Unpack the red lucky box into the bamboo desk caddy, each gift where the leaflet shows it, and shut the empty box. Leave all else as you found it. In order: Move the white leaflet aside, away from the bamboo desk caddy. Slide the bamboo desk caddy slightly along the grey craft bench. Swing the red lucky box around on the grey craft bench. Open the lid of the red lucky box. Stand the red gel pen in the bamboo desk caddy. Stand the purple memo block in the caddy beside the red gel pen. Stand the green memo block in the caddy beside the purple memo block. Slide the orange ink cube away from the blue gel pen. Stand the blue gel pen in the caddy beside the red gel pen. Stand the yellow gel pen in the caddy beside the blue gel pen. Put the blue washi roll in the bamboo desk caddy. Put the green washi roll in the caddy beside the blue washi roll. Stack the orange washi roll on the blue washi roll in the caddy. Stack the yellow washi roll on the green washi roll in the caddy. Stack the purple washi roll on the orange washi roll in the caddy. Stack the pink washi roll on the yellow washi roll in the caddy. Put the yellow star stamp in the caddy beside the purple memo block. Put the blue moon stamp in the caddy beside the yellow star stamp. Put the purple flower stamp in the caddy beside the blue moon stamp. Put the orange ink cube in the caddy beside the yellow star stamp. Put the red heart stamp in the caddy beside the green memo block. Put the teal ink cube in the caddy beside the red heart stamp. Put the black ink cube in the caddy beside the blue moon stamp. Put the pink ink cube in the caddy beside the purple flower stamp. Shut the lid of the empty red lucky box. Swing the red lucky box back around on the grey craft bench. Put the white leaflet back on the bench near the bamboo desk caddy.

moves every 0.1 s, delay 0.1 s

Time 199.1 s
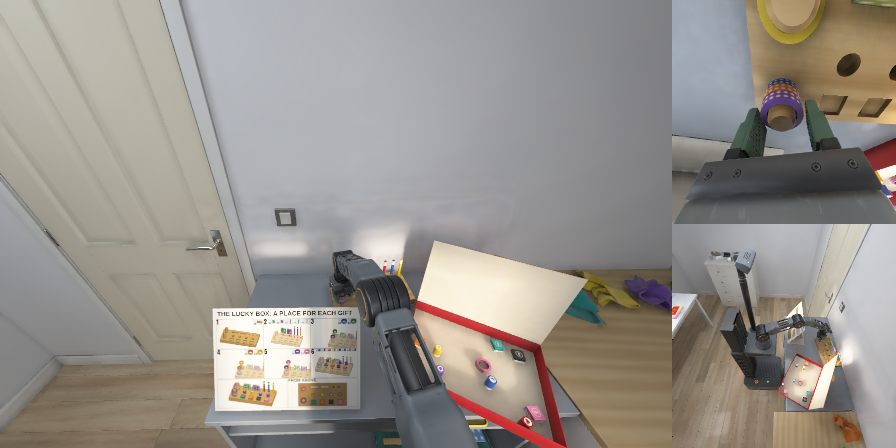C532 R503685405500600500591500541050e521598331

R509476496499498499500
R519477493498496497500
R534482487497493494500
R546488481496491492505
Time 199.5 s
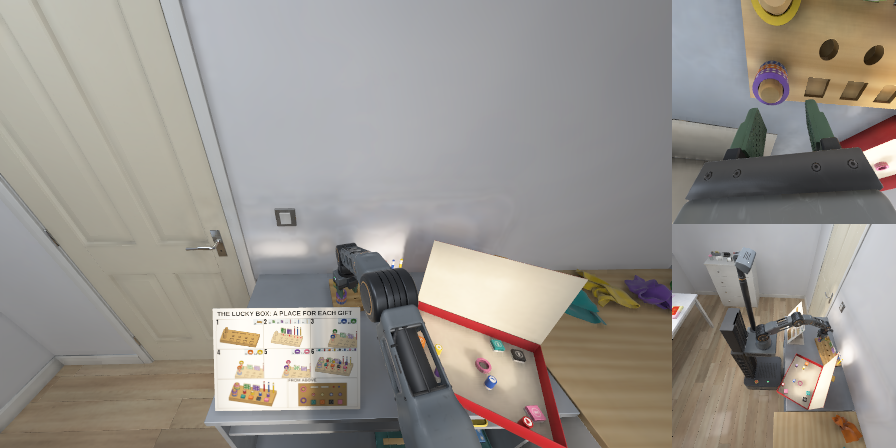C532 R509675403503600499589498545050e523591329

R553493476495490491500
R555496474494489491500
R556499473493489492500
R556500473493489493500
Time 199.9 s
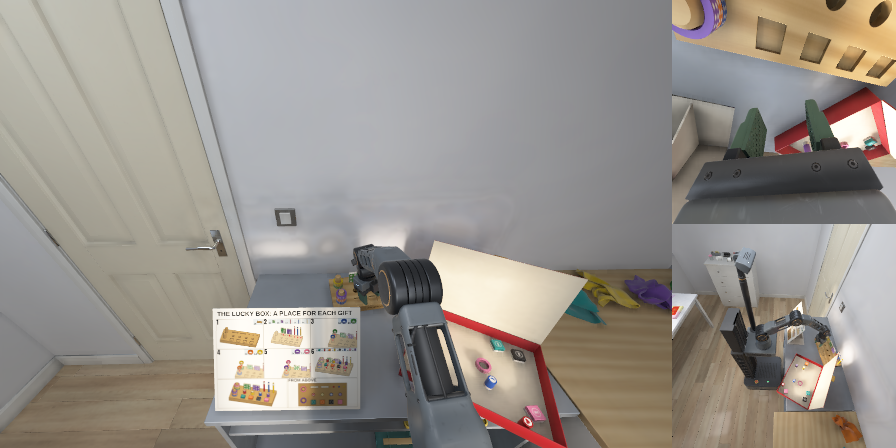C532 R534673391517598492579491561050e533578324

R556501472493489493500
R555501472493490493500
R555502472494490493500
R555502472494490494500
